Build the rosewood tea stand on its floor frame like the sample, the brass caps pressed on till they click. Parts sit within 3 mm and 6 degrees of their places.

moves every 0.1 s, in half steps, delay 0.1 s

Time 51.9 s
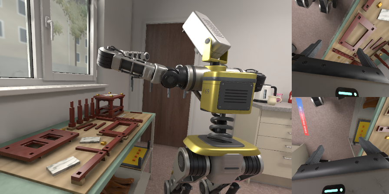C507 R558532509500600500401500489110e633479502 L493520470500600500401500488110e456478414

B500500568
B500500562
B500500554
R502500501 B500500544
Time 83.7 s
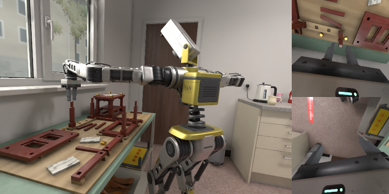C507 R616531552500600500402500479110e679493520 L387541466500600500476500403034e440497419

L500574500
L500558500502500501500
L500538500
L500518500
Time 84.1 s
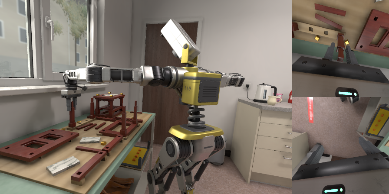C507 R616531552500600500402500479110e679493520 L387556466500600500476500403034e441498418

L500506500
hold
hold
hold
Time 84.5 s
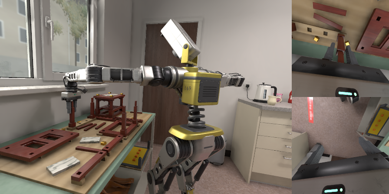C507 R616531552500600500402500479110e679493520 L387559466500600500476500403034e441498418

L500500500500500500466
hold
hold
hold
L500492500
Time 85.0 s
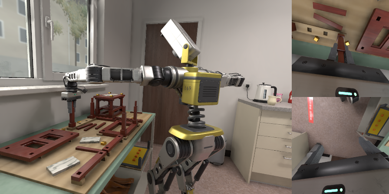C507 R616531552500600500402500479110e679493520 L387559466500600500476500403019e441498418

L500480500
L504466500
L513456498
L535454490
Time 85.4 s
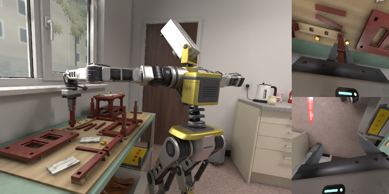C507 R616531552500600500402500479110e679493520 L387554466500600500476500403019e441498417

L564458483
L590466479e532470426
L606476474
L617488471
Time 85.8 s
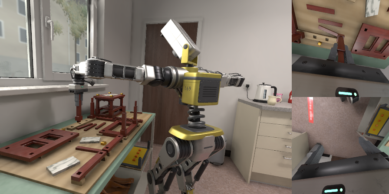C507 R616531552500600500402500479110e679493520 L402546462499600500476500403019e445492406

L622498470
L619506472
L610512474
L593520476
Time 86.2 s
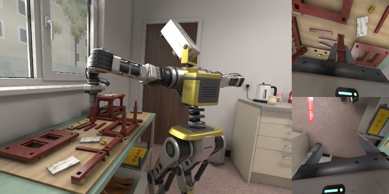C507 R616531552500600500402500479110e679494520 L429546455499600500476500403019e458483389

L574526482e532492472
L550528489
L526526494
L511520497
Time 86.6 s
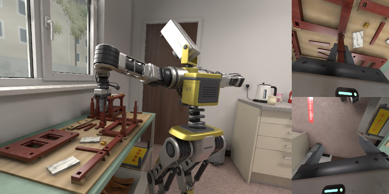C507 R616531552500600500402500479110e679494520 L441551452500600500476500403019e463482385

L503510499
hold
hold
L499504502
L499508502500502500500
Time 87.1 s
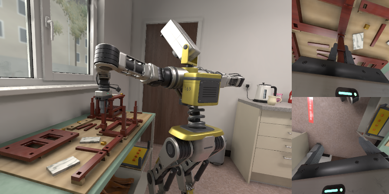C507 R616531552500600500402500479110e679494521 L441553452500600500476500403019e463482385

L500512500
L500512500
L500514500
L500514500
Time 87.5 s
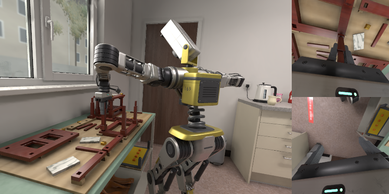C507 R616531552500600500402500479110e679494521 L441555452500600500475500403019e462482385

L500512500
L500508500
hold
hold
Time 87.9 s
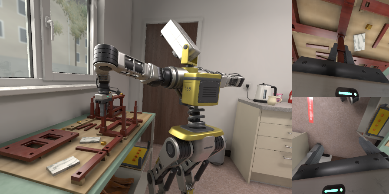C507 R616531552500600500402500479110e679494521 L441558452500600500475500403019e462482386

L500502500500500500515
hold
L500502500
hold
